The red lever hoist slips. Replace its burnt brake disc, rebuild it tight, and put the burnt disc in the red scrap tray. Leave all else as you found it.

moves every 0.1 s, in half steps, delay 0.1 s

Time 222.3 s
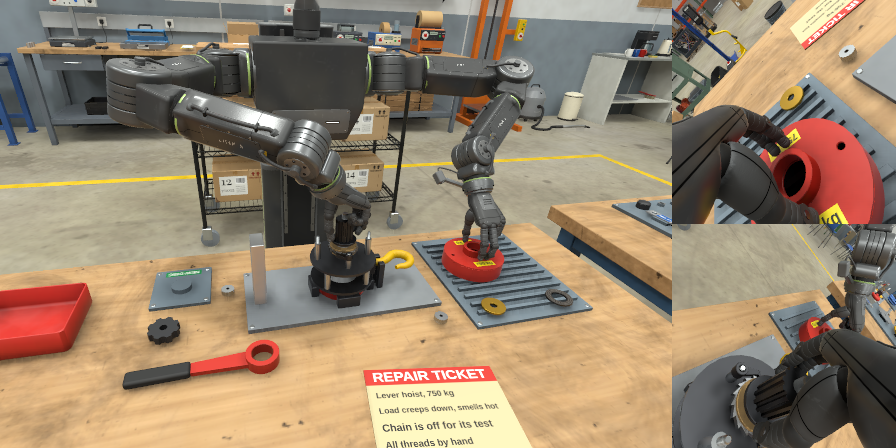C529 R510592408500600500573500568045t513511605i519568606m505567606r492534557l482533550e426535414 L583611430500600500475500597059t513496605i520425606m505425605r492466556l482467550e614536512

hold
Rr500500499
Rr500500499
Rt500505500i501495500m500495500
R497500503500502500500
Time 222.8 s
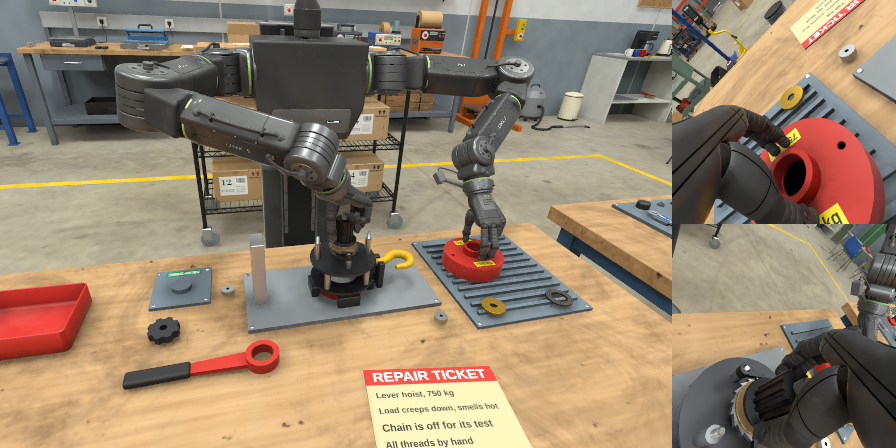C529 R510592409500600500570500572044t513511605i519568606m505567606r492534555l482533550e427535414 L583611430500600500475500597059t513496605i520425606m505425605r492466556l482467550e614536512

R496500501500504500500t500505500i500495500m500494500
R496500501500508500500t499505500i500493500m500494500
R496500501499508501500t499505500i500493500m500494500r500500501
R496500501500508500500t500505500i500492500m500494500
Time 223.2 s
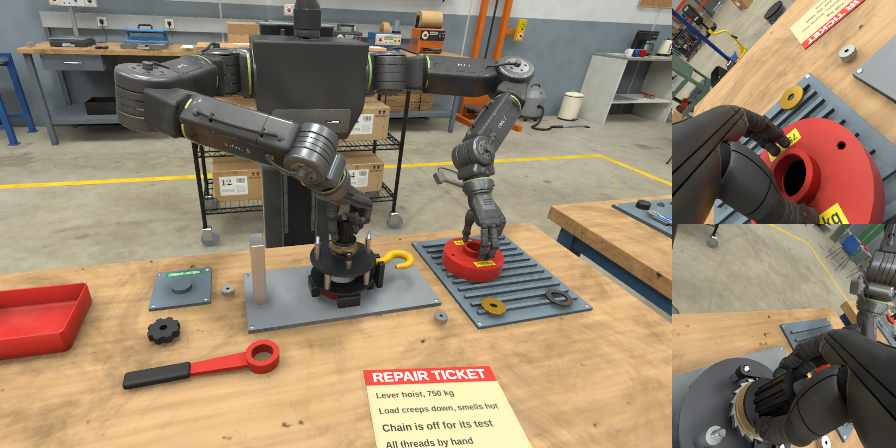C529 R510592409500600500572500569030t513517605i520560606m505560606r492534555l482533550e426535414 L583611430500600500475500597059t513496605i520425606m505425605r492466556l482467550e614536512

R497500503500514500500t500504499i500496499m500498499
R496500501500526500500t501512497i499493498m500494497r500500499l501500498
R496500501500550500500t502520495i498490497m499491496r500500498e470476506
R496500501499582501500t503523493i498488496m499489496r500500498
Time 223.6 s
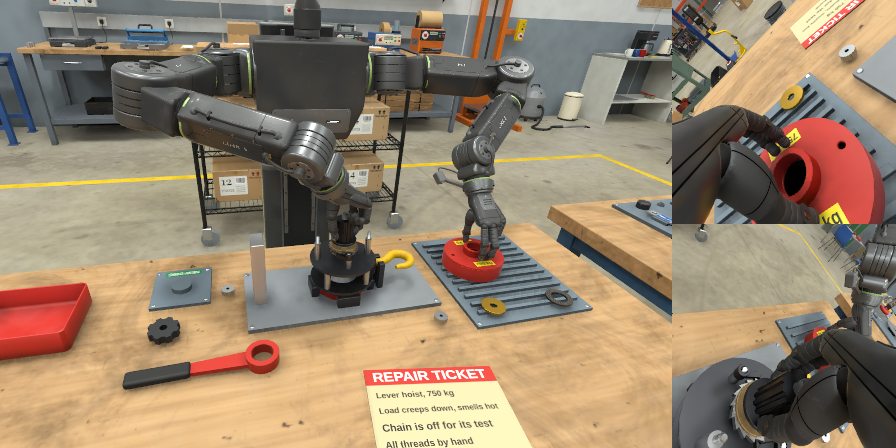C529 R510592409500600500578500562028t512518605i521558606m506559605r492534555l482533549e424534415 L583611430500600500475500597059t513496605i520425606m505425605r492466556l482467550e614536512

R496500501499604499500r500500498l501500498
R496500501499608499500t502521494r500500498
R497500503500602497500t502520494r500500498l500500498
R496500504501596499500r500500498l500500498e516412515
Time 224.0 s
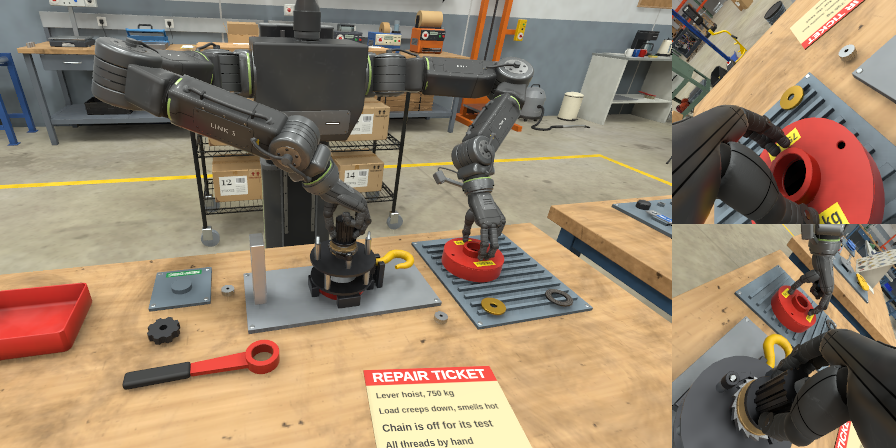C529 R510592409499600499599501512027t513519604i520558605m505559605r492534552l483533547e419521417 L583611431500600500475500597059t513496605i520425606m505425605r492466556l482467550e614537512

R496500504501594499500e508462506
R496500504500594500500r500500498l500500498
R497500503499604499500
R496498501497618497500r500501498l500501498
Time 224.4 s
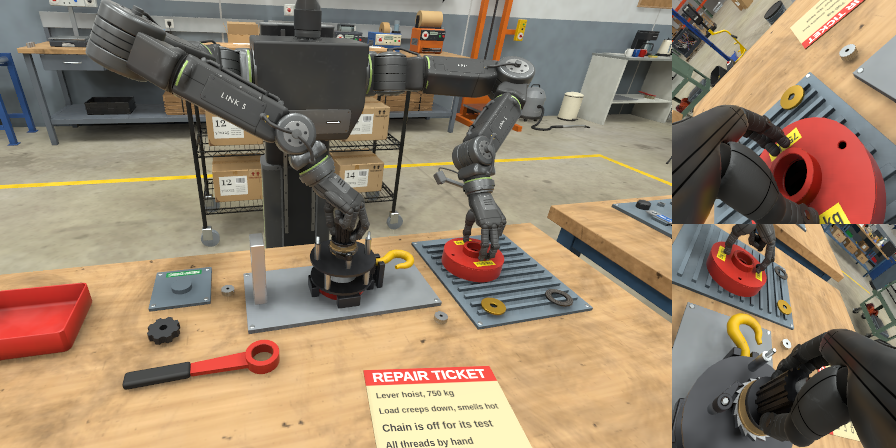C529 R510592409498600501591502460027t512520604i520559605m505559605r492534550l482533545e420517418 L583611430500600500475500597059t513496605i520425606m505425605r492466556l482467550e614536512

R499498501497628497500e566520486
R499498501499634499500e599488493
R498500504497634500500e635448509
R497500503497634503500i498487497r500501499l500501499e656416531
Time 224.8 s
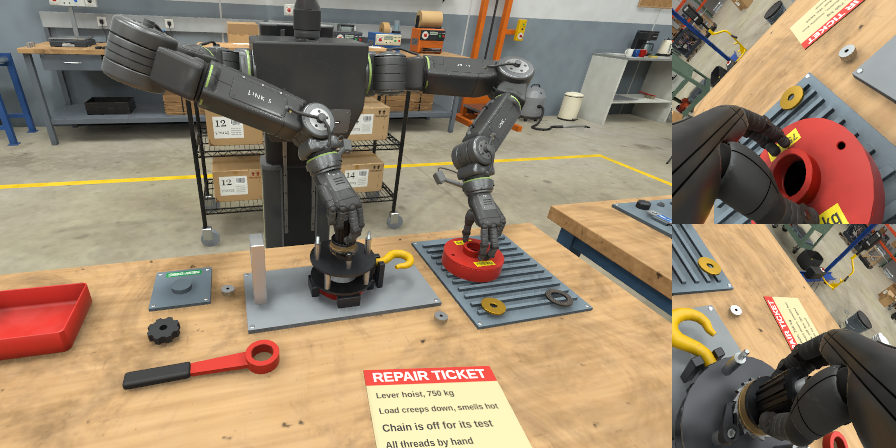C529 R510592409500600502533502406027t513520604i521559605m505559605r492535548l482534544e433517416 L583611430500600500475500597059t513496605i520425606m505425605r492466556l482467550e614536512

R497498503497634503500e667408553
R496498501497636503500e650428558
R496498501497636503500e629464553
R497498503499634501500e614484551
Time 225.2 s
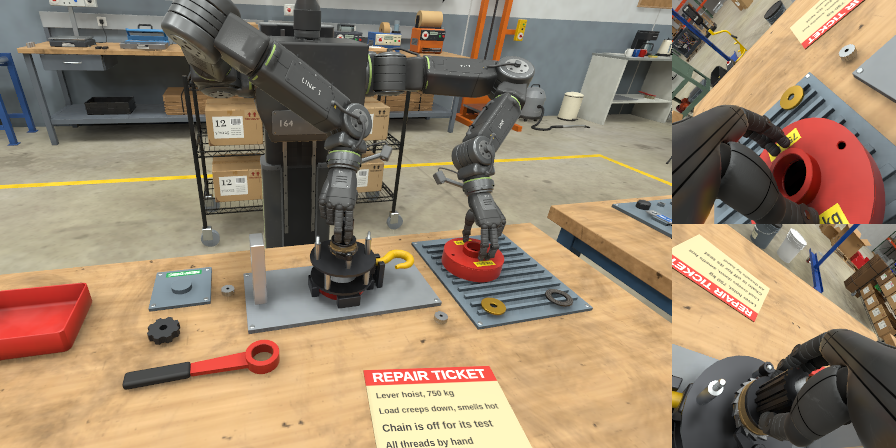C529 R510592409500600501468501405027t513519604i521558606m505559605r492535547l482535543e458505424 L583611430500600500475500597059t513496605i520425606m505425605r492466556l482467550e614536512

R497498503499604501500e586492541
R498498504500562500500
hold
hold
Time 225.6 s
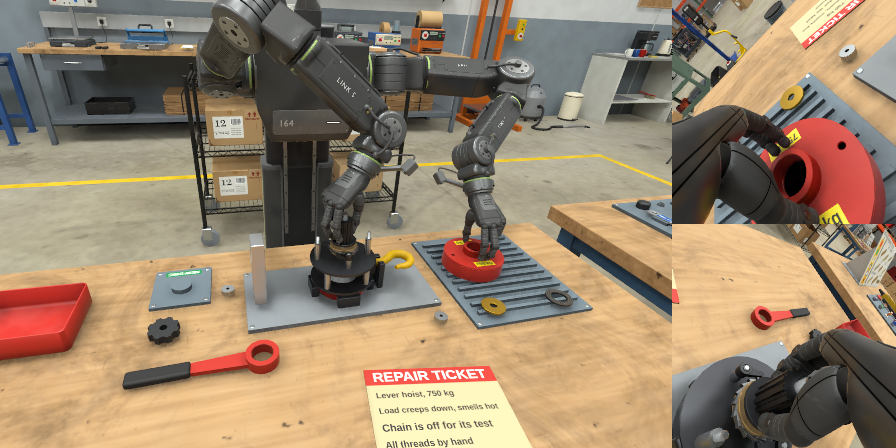C529 R510592409500600500423500436027t513519604i521558606m505558605r492535547l482535543e468503429 L583611430500600500475500597059t513496605i520425606m505425605r492466556l482467550e614536512

hold
R497498503500496500500t502519495i498489497m500491497
R497498503500492500500t501509499i499495499m500496499
R497498503500478500500t500499500i500501500m500501500e489502494
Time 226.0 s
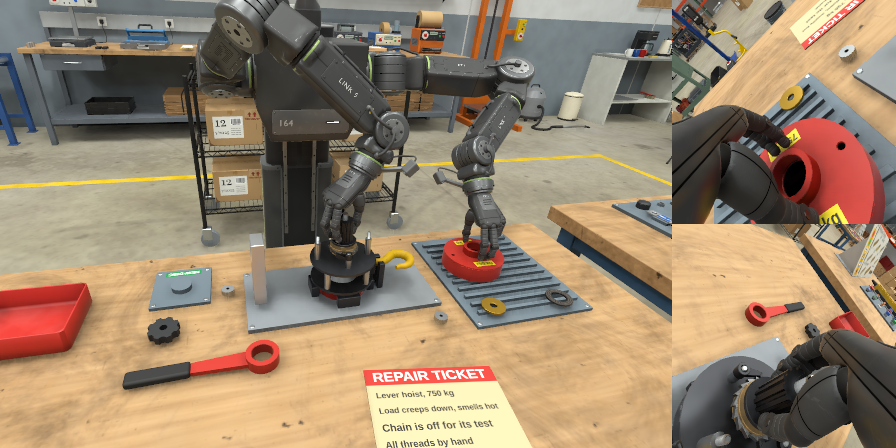C529 R510592409500600500423500436027t513518604i520558606m505558605r492535547l482535543e468503429 L583611430500600500475500597059t513496605i520425606m505425605r492466556l482467550e614536512

R497498503500460500500e475506485
R497500503500428500500t499498500i500501500m500502500e446510471
R499500501500398500500t499498500i500502500m500502500e439494477
R499500501499378499500t499496500i500503500m500504500
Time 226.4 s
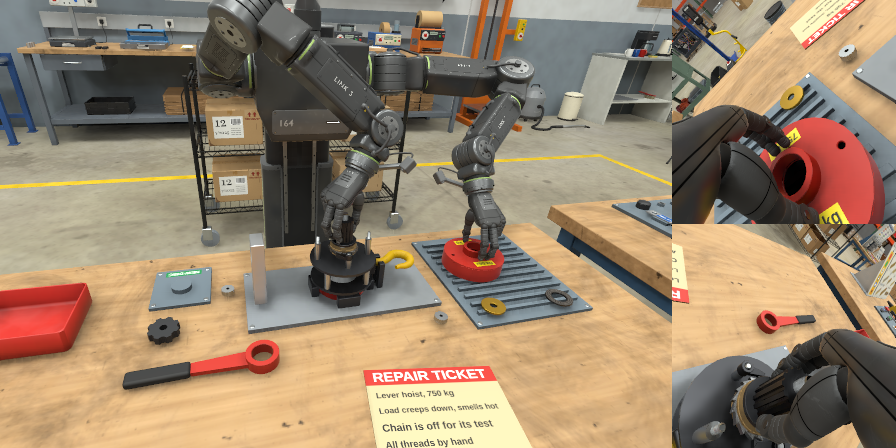C529 R510592409499600500442500419032t513516605i521561606m505560605r492535547l482535543e461504426 L583611430500600500475500597059t513496605i520425606m505425605r492466556l482467550e614536512

R499498501499368499500t500494500i500508500m500507500r500498502l500499503e402496473
R498498504501366499500i499506500r500499505e370530456
R497498503501364499500t500498500l500498505
R496498501500364497500r500500503l500500503
